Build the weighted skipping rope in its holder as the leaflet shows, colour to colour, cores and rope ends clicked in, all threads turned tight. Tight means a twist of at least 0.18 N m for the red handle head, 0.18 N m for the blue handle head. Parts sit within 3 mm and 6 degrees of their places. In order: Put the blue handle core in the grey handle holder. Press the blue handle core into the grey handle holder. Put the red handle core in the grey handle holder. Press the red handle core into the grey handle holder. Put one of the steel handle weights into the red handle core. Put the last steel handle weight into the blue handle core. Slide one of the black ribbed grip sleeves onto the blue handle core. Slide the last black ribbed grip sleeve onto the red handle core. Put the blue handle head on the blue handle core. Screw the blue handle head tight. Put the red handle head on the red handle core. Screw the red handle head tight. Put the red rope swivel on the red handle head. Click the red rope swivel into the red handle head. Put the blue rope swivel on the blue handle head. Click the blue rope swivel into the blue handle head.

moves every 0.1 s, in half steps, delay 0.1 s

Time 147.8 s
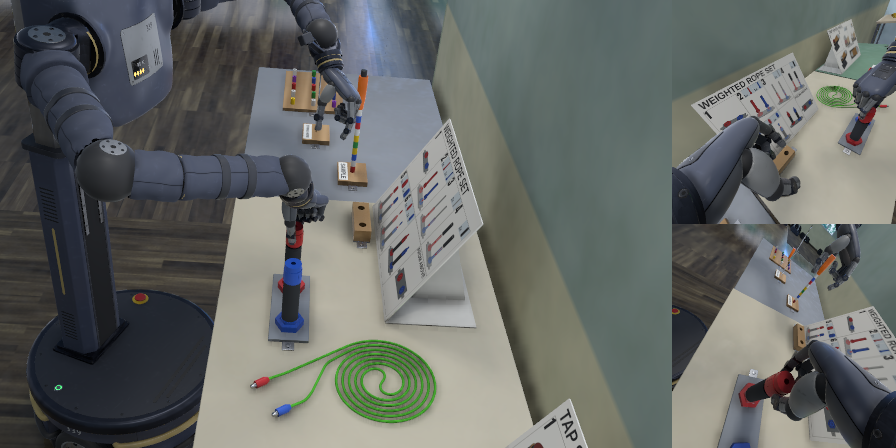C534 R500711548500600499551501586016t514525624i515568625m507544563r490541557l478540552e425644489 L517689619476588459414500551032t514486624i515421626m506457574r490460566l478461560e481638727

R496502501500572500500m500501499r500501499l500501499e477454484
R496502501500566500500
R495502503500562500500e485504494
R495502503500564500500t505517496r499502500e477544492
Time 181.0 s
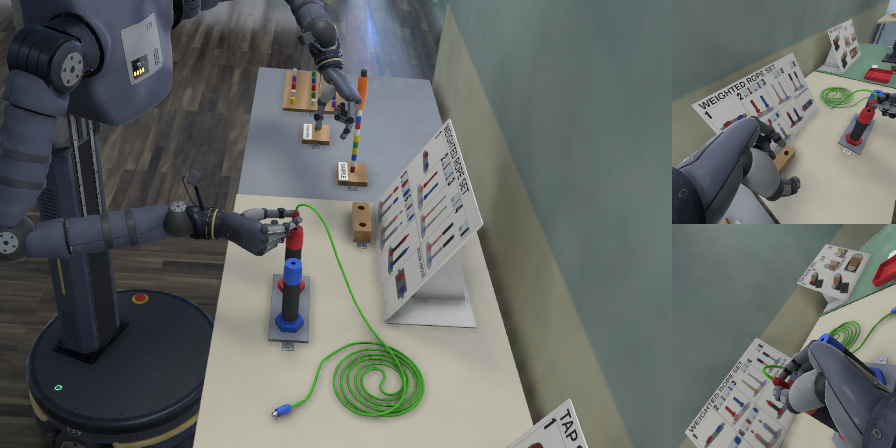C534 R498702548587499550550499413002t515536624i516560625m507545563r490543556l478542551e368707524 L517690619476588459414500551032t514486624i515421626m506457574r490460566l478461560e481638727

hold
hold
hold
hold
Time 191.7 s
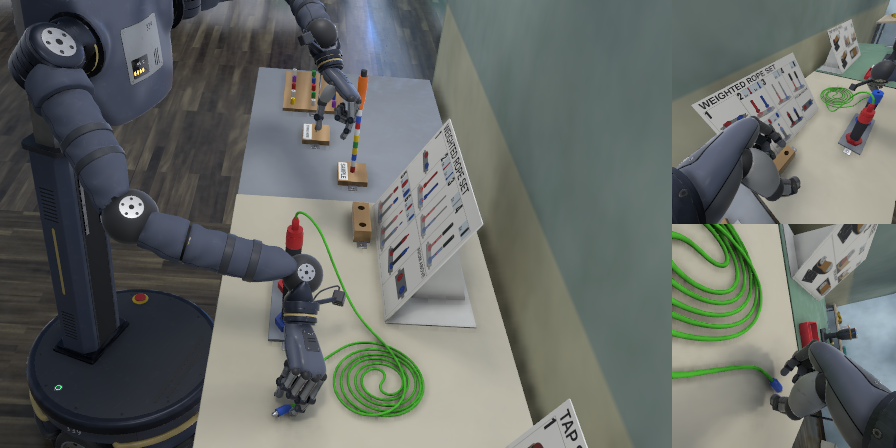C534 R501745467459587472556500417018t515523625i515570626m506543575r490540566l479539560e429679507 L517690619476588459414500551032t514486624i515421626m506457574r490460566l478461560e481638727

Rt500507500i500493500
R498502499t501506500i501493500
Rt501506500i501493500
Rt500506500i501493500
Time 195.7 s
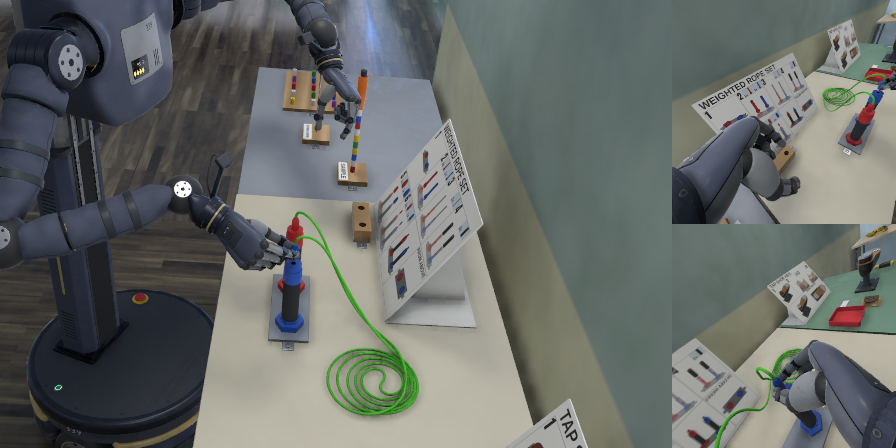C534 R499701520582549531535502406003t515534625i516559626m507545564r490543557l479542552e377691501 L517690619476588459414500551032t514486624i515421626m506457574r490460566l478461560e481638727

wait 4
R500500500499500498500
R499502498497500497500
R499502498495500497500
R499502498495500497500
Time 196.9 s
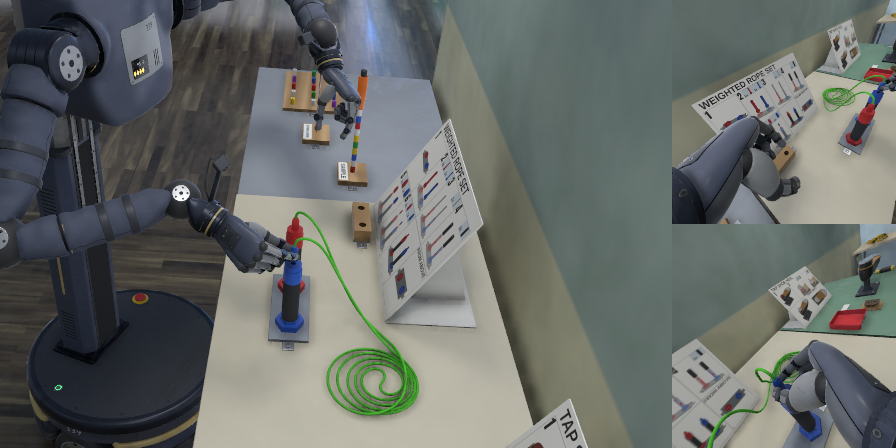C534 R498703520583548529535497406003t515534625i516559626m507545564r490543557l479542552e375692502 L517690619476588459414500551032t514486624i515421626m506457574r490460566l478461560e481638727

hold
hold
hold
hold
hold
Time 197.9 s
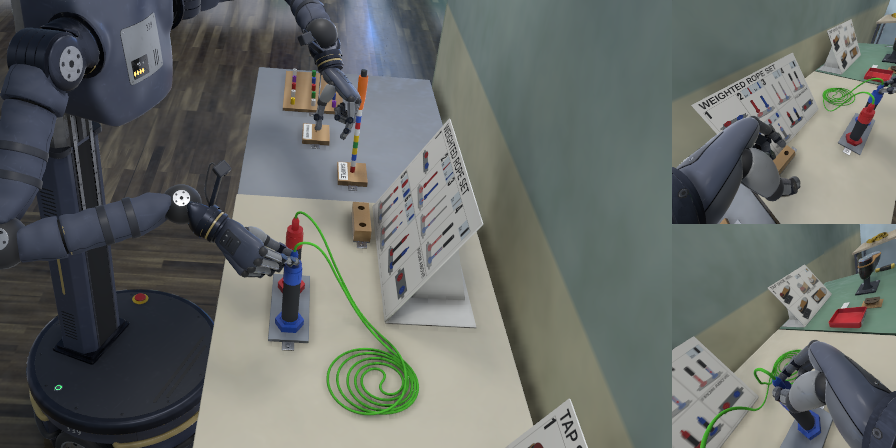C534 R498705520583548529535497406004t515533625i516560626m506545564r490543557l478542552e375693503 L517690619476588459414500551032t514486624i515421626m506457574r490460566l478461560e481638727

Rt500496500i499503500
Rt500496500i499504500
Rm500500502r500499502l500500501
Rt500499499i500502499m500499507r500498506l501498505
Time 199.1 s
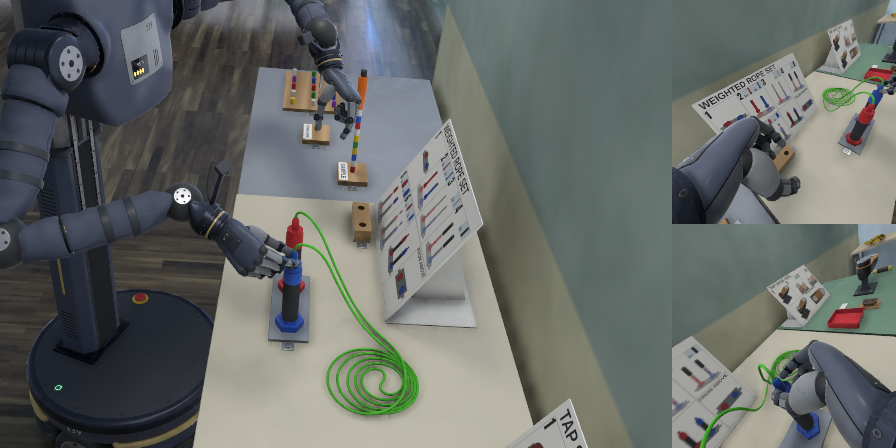C534 R499704520578556527534497406009t515530625i515564625m506543573r490541565l479539559e379691501 L517689619476588459414501551032t514486624i515421626m506457574r490460566l478461560e481638727

R505484503490500539500
R506482502488500538500r500499501
R507482504488500536500t500505500i500496500
R507484504490500537500i501495500
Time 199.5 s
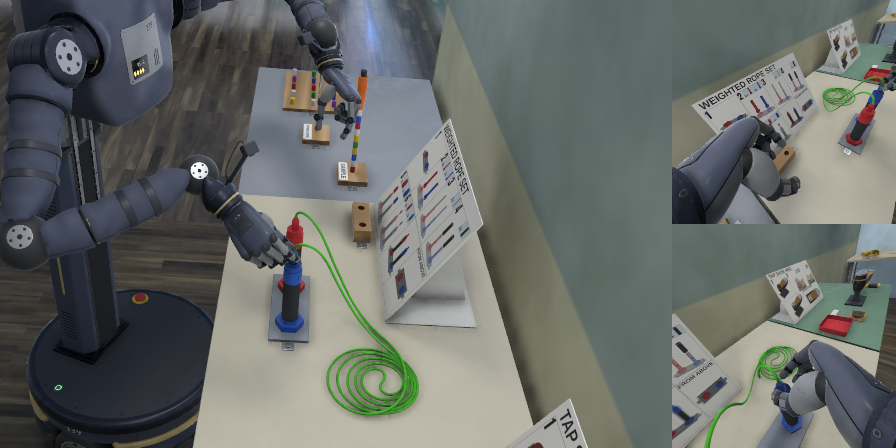C534 R499701520563575522534499406009t515530625i515564625m506543574r490540566l479539559e393688498 L517690619476588459414500551032t514486624i515421626m506457574r490460566l478461560e481638727

R507486504491500535500t500505500i501495500
R504490501494500521500t500503499i500497499
R502498501t501513496i502488496m500500498r500500498l500500499
R500506500t500503499i500497499m499500500r499500500l500500501
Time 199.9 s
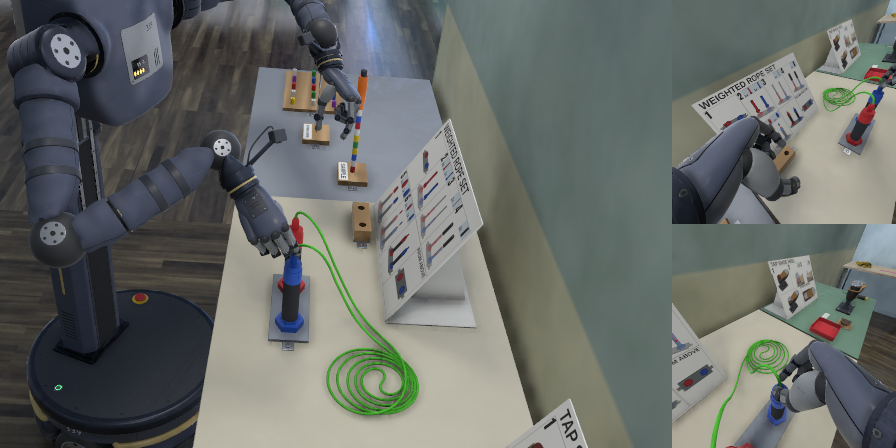C534 R500700521547587517534500406000t515536624i516558625m506543574r490540566l479539559e402686498 L517690619476588459414500551032t514486624i515421626m506457574r490460566l478461560e481638727

R498508499t500505499i500495499m500500499r500500499l500500499
R500512500t500504499i500496499m500500498r500501498l500500498
R500516500m500500497r500500497
R500520500499500502500t500505499m500500497r500501498l500501498
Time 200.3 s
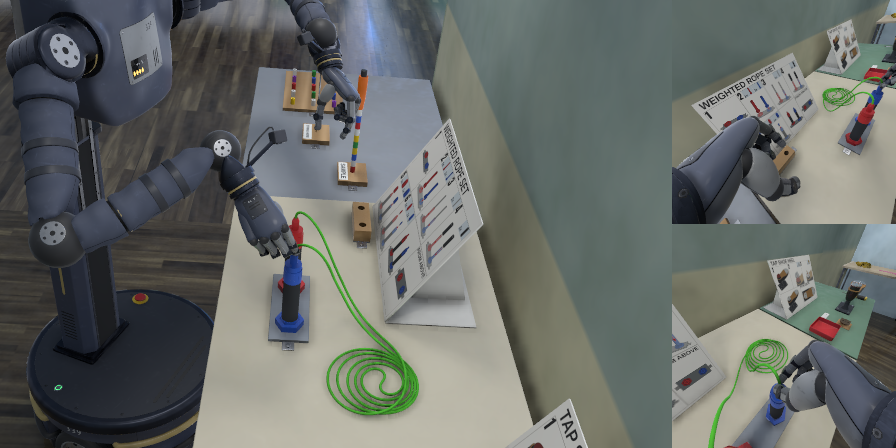C534 R500700521548586517534500406000t516538624i516555624m506544572r490541564l479539558e401687499 L517689619476588459414501551032t514486624i515421626m506457574r490460566l478461560e481638727

R500524500r500501498
R500528500
R500530500l501500499
Rm500500499
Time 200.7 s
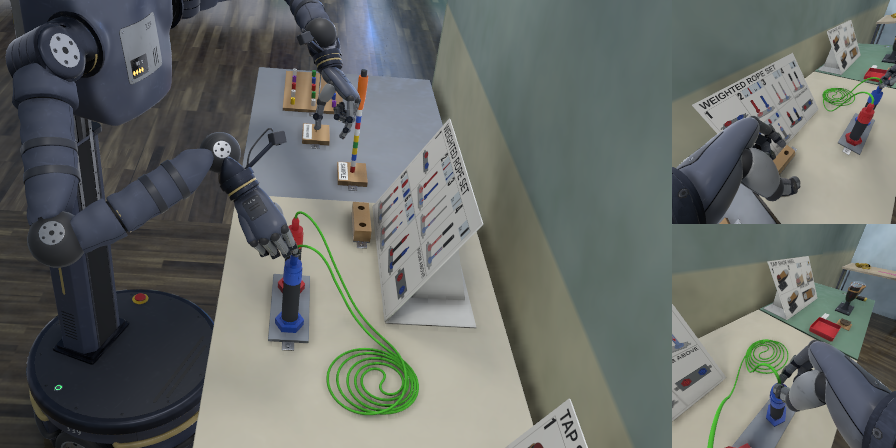C534 R499701521548586517534499406000t517538624i516556624m506544570r490541562l478540556e401687499 L517689619476588459414501551032t514486624i515421626m506457574r490460566l478461560e481638727

hold
R502528501t499505498i501495499r500500499
Rt498508497i501493498m500500499l500500499
R501520502t498509497i501491498m500500498r500500498
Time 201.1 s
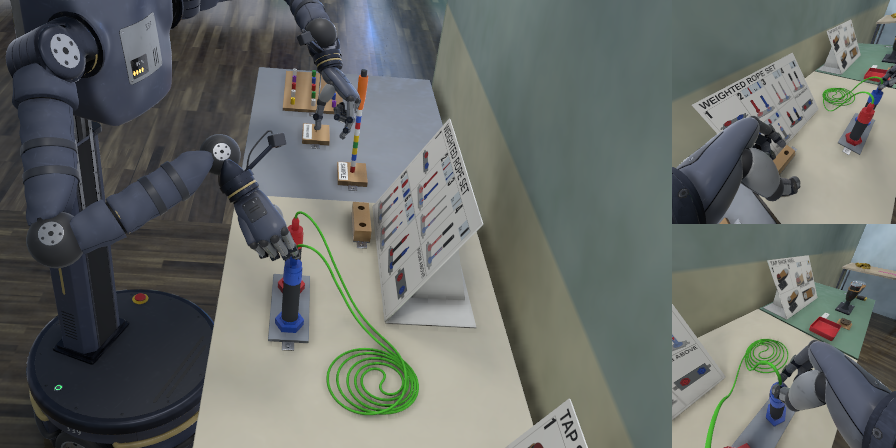C534 R499702520548586517534499406000t518537624i516557625m506544569r490541561l479540555e401687499 L517689619476588459414501551032t514486624i515421626m506457574r490460566l478461560e481638727

R502514501t498511497i501490497m500500497l500501498
R502508501e503496497
R501504502t498506498i501495498m500500501r500500501l500500501
R501498502t498497499i500503499m500500502r500500502l500500503
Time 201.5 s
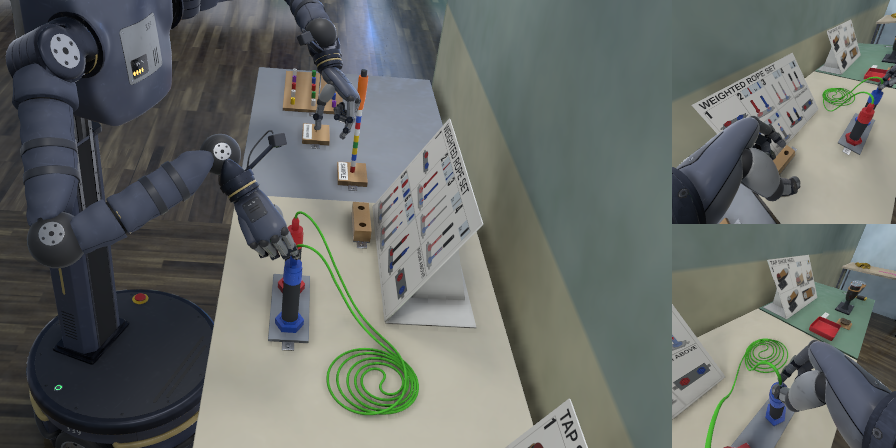C534 R499702520547586517534499406000t517537624i516557625m506544566r490541559l479541554e401686498 L517690619476588459414501551032t514486624i515421626m506457574r490460566l478461560e481638727

R501492502t498491500i499508500m500500507r500497504l500498505
R500484500t498490500i499509500r500498504
R494476498t499493501i499507501m500499504l501499503
R491474495i500503500m500500502
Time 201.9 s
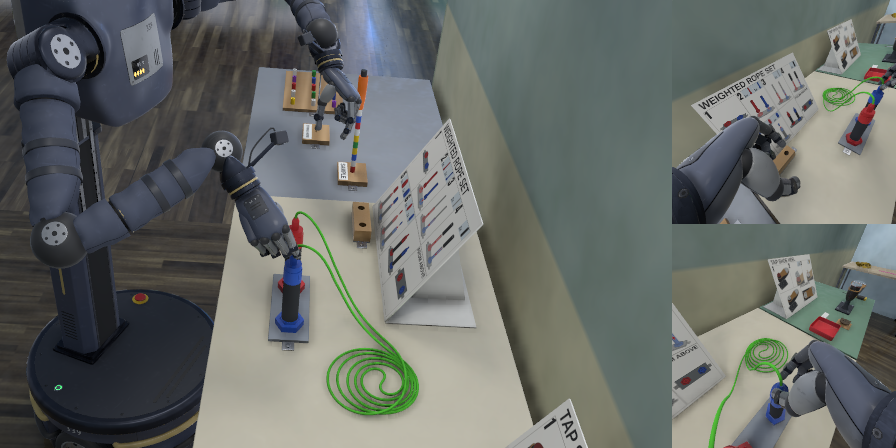C534 R499699521547587517534500406011t515528624i515565625m506544573r490539564l478539559e402686498 L517690619476588459414500551032t514486624i515421626m506457574r490460566l478461560e481638727

R493482496r500501501l500500501
R496490499t500501500r500501501
hold
hold
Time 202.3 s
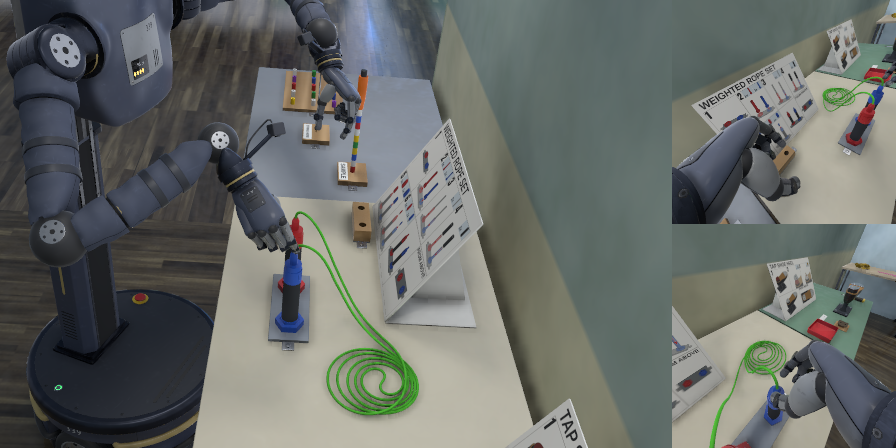C534 R498696520547587517534500406013t515527625i515567625m506544574r490540565l478539560e402685497 L517689619476588459414500551032t514486624i515421626m506457574r490460566l478461560e481638727

Rr500500501
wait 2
R491482495t500491500i500509501
R478464490t500482500i500517501
R464446478
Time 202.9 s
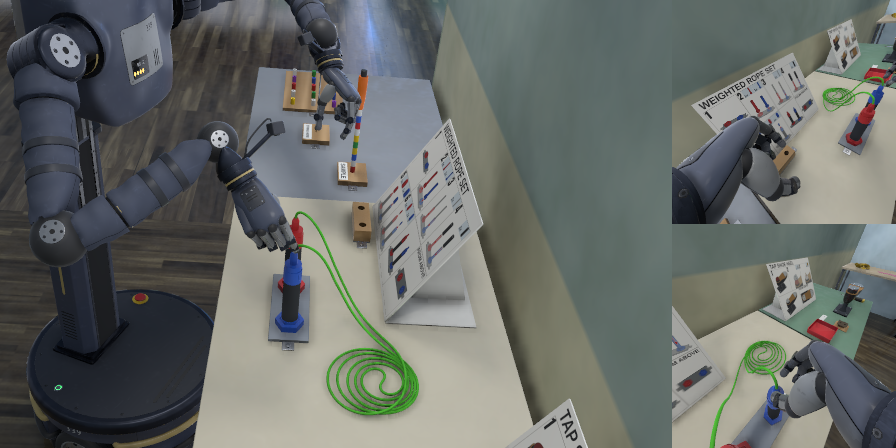C534 R497693520547587517534500406020t515523625i515572626m506544575r490540566l478539560e401683496 L517690619476588459414500551032t514486624i515421626m506457574r490460566l478461560e481638727

R455440467e468460466
R449444449
R449454437
R447464428
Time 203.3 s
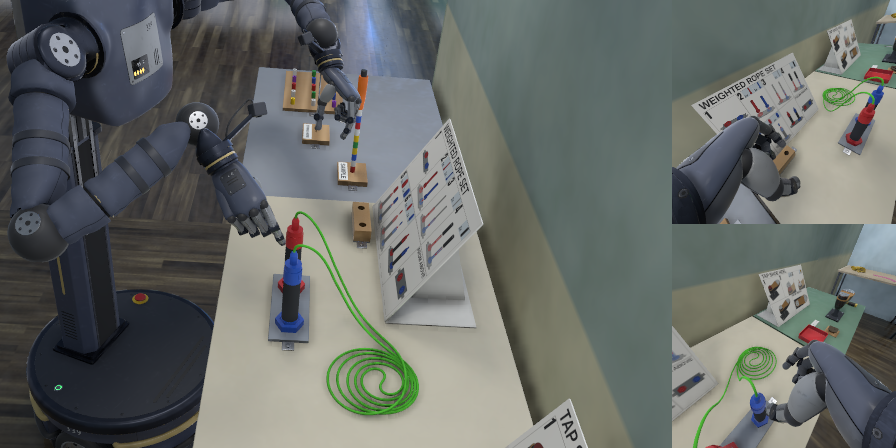C534 R487682511547587517534500406039t515510625i515583626m506544575r490540566l478539560e391674488 L517690619476588459414500551032t514486624i515421626m506457574r490460566l478461560e481638727

R449472422
R450476424
R454478432e412420480
R466482447e433430488
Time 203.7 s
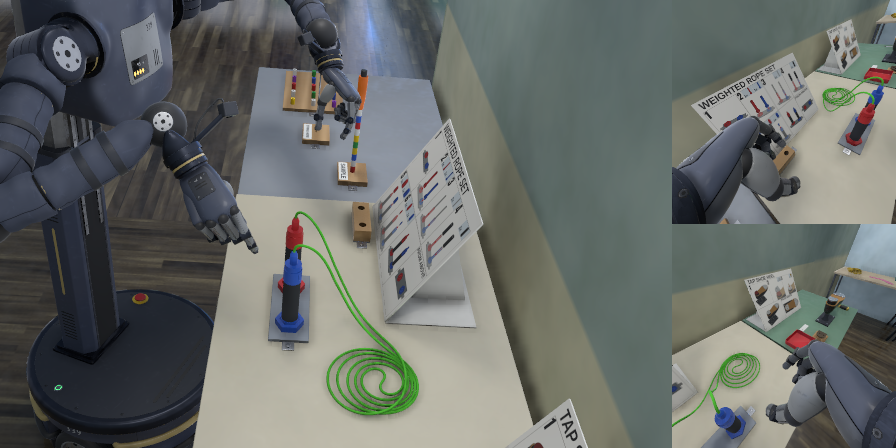C534 R476675493547587517534500406039t515509625i515584626m506544575r490540566l478539560e372660483 L517690619476588459414500551032t514486624i515421626m506457574r490460566l478461560e481638727

R478488465
R489494480
R494498490
hold
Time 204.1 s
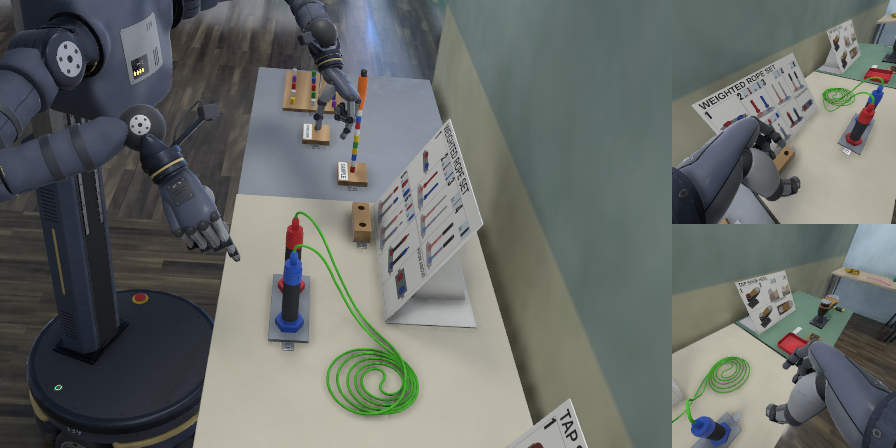C534 R473674488547587517534500406039t515509625i515584626m506544575r490540566l478539560e365652482 L517690619476588459414500551032t514486624i515421626m506457574r490460566l478461560e481638727

hold
hold
hold
hold
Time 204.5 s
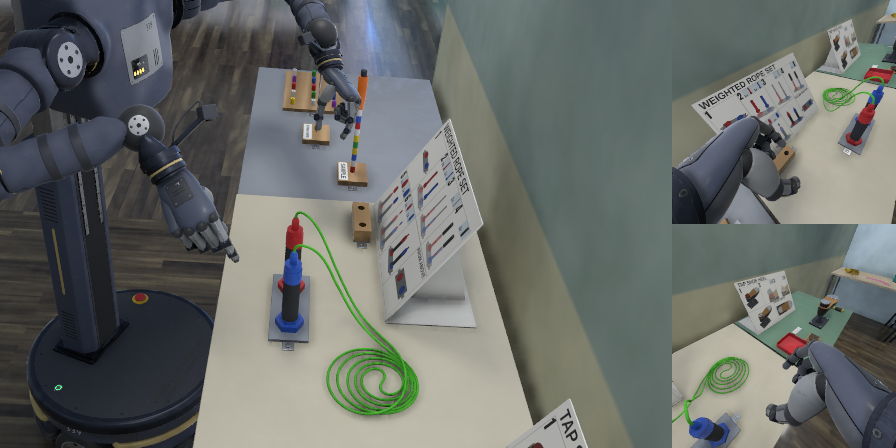C534 R472674488547587517534500406039t515509625i515584626m506544575r490540566l478539560e365652482 L517690619476588459414500551032t514486624i515421626m506457574r490460566l478461560e481638727

hold
hold
hold
hold
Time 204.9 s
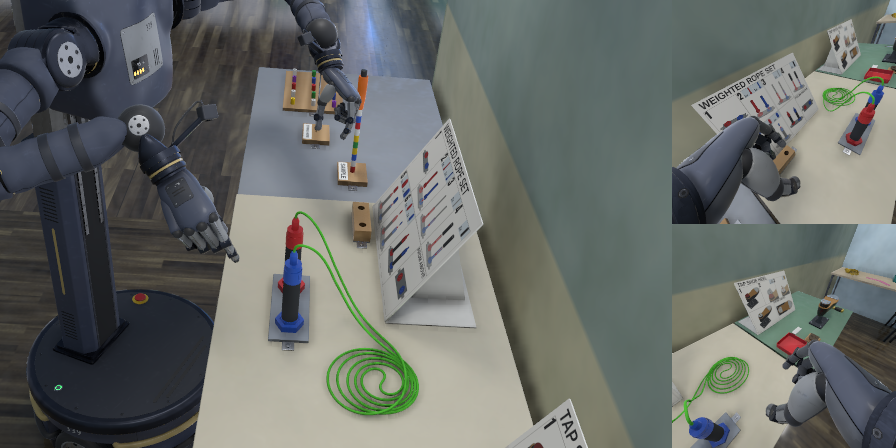C534 R472674488547587517534500406039t515509625i515584626m506544575r490540566l478539560e365652482 L517690619476588459414500551032t514486624i515421626m506457574r490460566l478461560e481638727

done
